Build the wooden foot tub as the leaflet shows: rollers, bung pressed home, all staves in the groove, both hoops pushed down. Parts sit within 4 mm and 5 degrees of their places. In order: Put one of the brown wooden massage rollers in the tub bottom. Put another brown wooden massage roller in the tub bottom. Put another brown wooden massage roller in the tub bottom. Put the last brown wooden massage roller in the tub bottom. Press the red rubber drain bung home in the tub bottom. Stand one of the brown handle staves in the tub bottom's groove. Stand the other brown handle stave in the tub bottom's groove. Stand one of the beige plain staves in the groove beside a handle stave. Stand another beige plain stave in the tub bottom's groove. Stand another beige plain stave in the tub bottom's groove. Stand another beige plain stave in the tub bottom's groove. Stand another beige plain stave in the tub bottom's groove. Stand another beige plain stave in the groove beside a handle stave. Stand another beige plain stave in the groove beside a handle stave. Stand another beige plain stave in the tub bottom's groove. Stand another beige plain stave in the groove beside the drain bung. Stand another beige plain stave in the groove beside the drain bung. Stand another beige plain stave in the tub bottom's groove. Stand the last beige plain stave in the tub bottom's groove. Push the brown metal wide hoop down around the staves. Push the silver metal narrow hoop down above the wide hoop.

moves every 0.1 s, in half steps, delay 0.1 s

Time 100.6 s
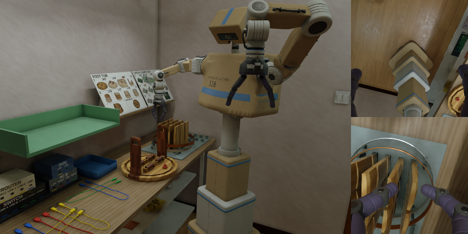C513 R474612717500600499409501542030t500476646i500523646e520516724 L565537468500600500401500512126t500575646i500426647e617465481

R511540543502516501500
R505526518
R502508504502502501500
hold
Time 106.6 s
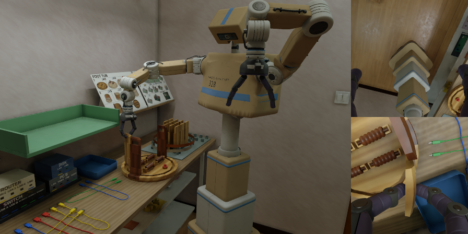C513 R433616610499600499421498439007t500489645i500513646e466521649 L565537467500600500401500512126t500575646i500426647e618465481

hold
hold
R504496505499500502500
hold
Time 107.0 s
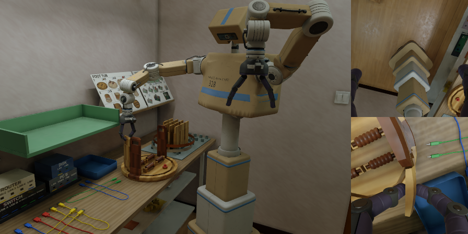C513 R432618609498600498420498439007t500489645i500513646e466523646 L565537468500600500401500512126t500575646i500426647e618465481

hold
hold
hold
hold
R504498505
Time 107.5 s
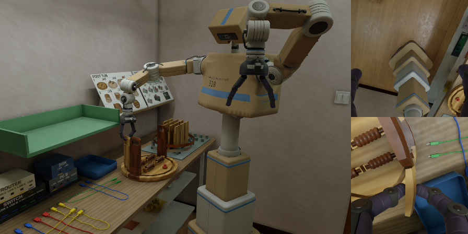C513 R432618609498600498421497439007t500489645i500513646e466523646 L565537468500600500401500512126t500575646i500426647e618465481

hold
hold
R502496504
Ri500456468
